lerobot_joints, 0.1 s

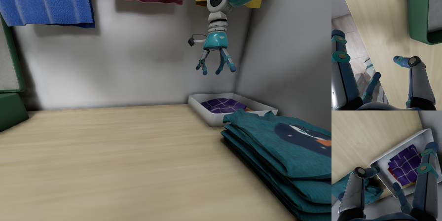R joints 109 71 -111 80 -63 78 -65, 525 -406 1001, 0 -1 -100, -7 -100 0, 43, tips 0 -28 124, 93 0 111, 0 29 123, -96 0 108. L joints 97 88 -97 102 -74 78 44, 445 426 968, 0 0 -100, 97 24 0, 44, tips 0 29 123, 96 0 108, 0 -29 123, -93 0 111. Torso joints 404. Base. Head -25 22. Camera 161 -39 1034, 84 -39 -37, -42 -91 0
{"right_j1.pos": 109.0, "right_j2.pos": 71.3, "right_j3.pos": -111.3, "right_j4.pos": 79.5, "right_j5.pos": -63.2, "right_j6.pos": 78.0, "right_j7.pos": -64.9, "right_grip.pos": 34, "right_thumb_x.pos": 0.0, "right_thumb_y.pos": -28.2, "right_thumb_z.pos": 123.6, "right_index_x.pos": 93.3, "right_index_y.pos": 0.0, "right_index_z.pos": 111.1, "right_middle_x.pos": 0.0, "right_middle_y.pos": 28.6, "right_middle_z.pos": 123.5, "right_ring_x.pos": -96.4, "right_ring_y.pos": 0.0, "right_ring_z.pos": 108.3, "left_j1.pos": 97.0, "left_j2.pos": 87.5, "left_j3.pos": -97.3, "left_j4.pos": 101.6, "left_j5.pos": -73.9, "left_j6.pos": 78.1, "left_j7.pos": 43.6, "left_grip.pos": 35, "left_thumb_x.pos": 0.0, "left_thumb_y.pos": 28.5, "left_thumb_z.pos": 123.0, "left_index_x.pos": 96.2, "left_index_y.pos": 0.0, "left_index_z.pos": 108.1, "left_middle_x.pos": 0.0, "left_middle_y.pos": -28.9, "left_middle_z.pos": 123.3, "left_ring_x.pos": -93.4, "left_ring_y.pos": 0.0, "left_ring_z.pos": 111.1, "t1.pos": 404.1, "forward.pos": 0.0, "left.pos": 0.0, "turn_left.pos": 0.0, "pan.pos": -25.0, "tilt.pos": 22.0}

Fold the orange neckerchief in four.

{"right_j1.pos": 110.0, "right_j2.pos": 71.4, "right_j3.pos": -110.0, "right_j4.pos": 85.4, "right_j5.pos": -63.9, "right_j6.pos": 77.0, "right_j7.pos": -63.8, "right_grip.pos": 34, "right_thumb_x.pos": 0.0, "right_thumb_y.pos": -28.3, "right_thumb_z.pos": 123.6, "right_index_x.pos": 96.1, "right_index_y.pos": 0.0, "right_index_z.pos": 108.4, "right_middle_x.pos": 0.0, "right_middle_y.pos": 28.0, "right_middle_z.pos": 123.4, "right_ring_x.pos": -96.7, "right_ring_y.pos": 0.0, "right_ring_z.pos": 108.2, "left_j1.pos": 95.2, "left_j2.pos": 89.7, "left_j3.pos": -97.5, "left_j4.pos": 96.7, "left_j5.pos": -74.0, "left_j6.pos": 78.4, "left_j7.pos": 41.3, "left_grip.pos": 35, "left_thumb_x.pos": 0.0, "left_thumb_y.pos": 28.5, "left_thumb_z.pos": 123.0, "left_index_x.pos": 96.3, "left_index_y.pos": 0.0, "left_index_z.pos": 108.0, "left_middle_x.pos": 0.0, "left_middle_y.pos": -28.8, "left_middle_z.pos": 123.3, "left_ring_x.pos": -96.1, "left_ring_y.pos": 0.0, "left_ring_z.pos": 108.4, "t1.pos": 404.1, "forward.pos": 0.0, "left.pos": 0.0, "turn_left.pos": 0.0, "pan.pos": -25.0, "tilt.pos": 22.0}
